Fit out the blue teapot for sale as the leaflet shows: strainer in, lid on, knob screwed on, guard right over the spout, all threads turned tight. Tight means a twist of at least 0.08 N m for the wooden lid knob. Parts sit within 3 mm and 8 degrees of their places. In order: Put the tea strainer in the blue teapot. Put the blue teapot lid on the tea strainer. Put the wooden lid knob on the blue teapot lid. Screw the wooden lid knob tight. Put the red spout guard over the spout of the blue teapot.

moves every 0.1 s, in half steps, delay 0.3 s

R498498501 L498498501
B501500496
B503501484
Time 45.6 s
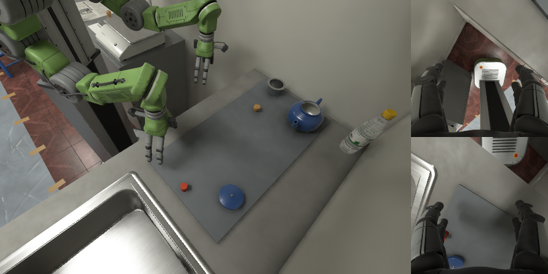C556 R470644341500600500523500597126t518426647i518574647m482574647r482426647e403608369 L504644438500600500477500403126t518574647i518426647m482426647r482574647e434600463

B506502468
B509503454
B511503443
B512503434
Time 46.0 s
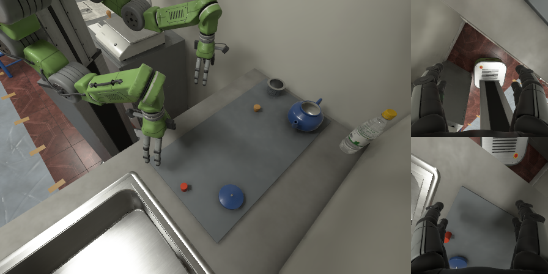C556 R468644339500600500526500597126t518426647i518574647m482574647r482426647e403608369 L505644434500600500474500403126t518574647i518426647m482426647r482574647e435600462

B513504430
B514504430
B513504433
B511503440
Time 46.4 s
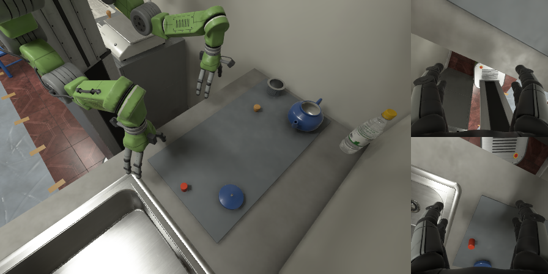C556 R455644325500600500545500589126t518426647i518574647m482574647r482426647e397608368 L511644410500600500455500411126t518574647i518426647m482426647r482574647e449600452

B509503450
B507502464
B504501480
B501501491
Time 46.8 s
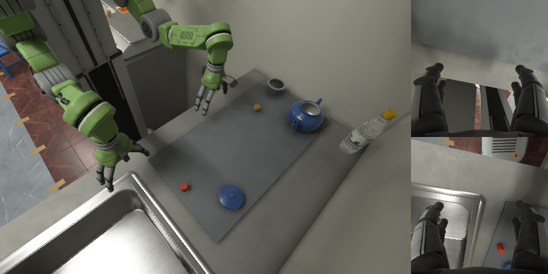C556 R443644316500600500559500581126t518426647i518574647m482574647r482426647e393608368 L512644391500600500441500419126t518574647i518426647m482426647r482574647e456600443

B501503487
B501507472
B502511457
B503514445
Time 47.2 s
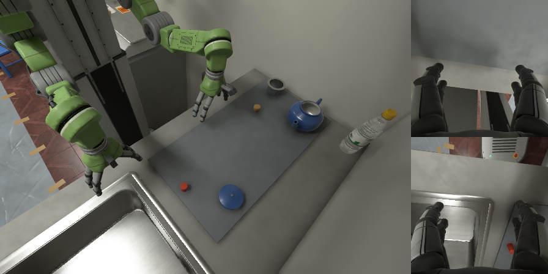C556 R437644313500600500564500577126t518426647i518574647m482574647r482426647e391608368 L511644384500600500436500423126t518574647i518426647m482426647r482574647e459600438

B503516436
B503517430
B504517428
B504516431
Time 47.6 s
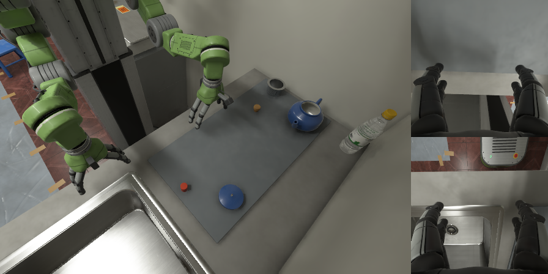C556 R426644312500600500574500567126t518426647i518574647m482574647r482426647e388608372 L509644372500600500426500433126t518574647i518426647m482426647r482574647e464600434

B503515438
B503513448
B502510460
R499500502 B501506474
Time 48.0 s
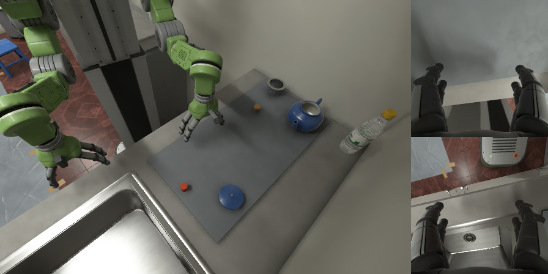C556 R408644315500600500586500550126t518426647i518574647m482574647r482426647e383608381 L502644356500600500414500450126t518574647i518426647m482426647r482574647e471600425

hold
hold
B500500500
E509501
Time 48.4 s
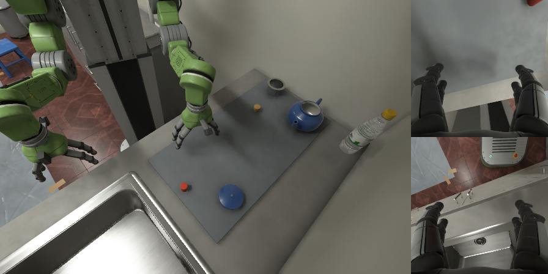C556 R400644317500600500591500541126t518426647i518574647m482574647r482426647e382608387 L498644348500600500409500459126t518574647i518426647m482426647r482574647e475600420

E533502
E567505
E599507
E622509
